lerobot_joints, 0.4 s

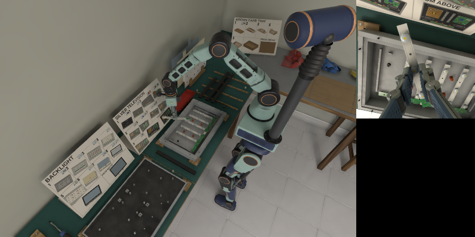R joints -19 45 -1 96 5 47 -14, 490 170 132, -14 1 -99, 48 -88 -8, 14. Torso joints 446. Base. Camera -35 966 1226, 34 -55 -76, -84 -54 0
{"j1.pos": -19.2, "j2.pos": 45.3, "j3.pos": -0.8, "j4.pos": 95.7, "j5.pos": 4.9, "j6.pos": 46.7, "j7.pos": -13.9, "grip.pos": 10, "t1.pos": 445.7, "forward.pos": 0.0, "left.pos": 0.0, "turn_left.pos": 0.0}

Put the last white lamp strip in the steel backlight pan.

{"j1.pos": -33.4, "j2.pos": 45.9, "j3.pos": -4.8, "j4.pos": 105.9, "j5.pos": 12.2, "j6.pos": 36.4, "j7.pos": 14.0, "grip.pos": 0, "t1.pos": 445.6, "forward.pos": 0.0, "left.pos": 0.2, "turn_left.pos": 0.0}
